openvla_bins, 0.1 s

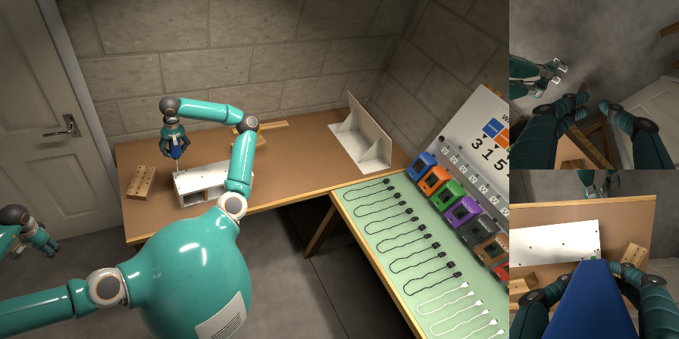R -325 -75 1222, -12 63 77, -93 20 -31, 35, tips 0 -26 145, 12 26 146, -12 27 146. L -719 281 1032, -13 63 77, -95 -30 9, 14, tips 0 16 146, 12 -15 147, -12 -15 147. Base. Camera 1234, 12 -63 -77

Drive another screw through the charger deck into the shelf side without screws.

125 129 129 128 128 128 42 128 128 128 128 128 128 128 128 128 128 128 128 128 128 128 29 128 128 128 128 128 128 128 128 128 128 128 128
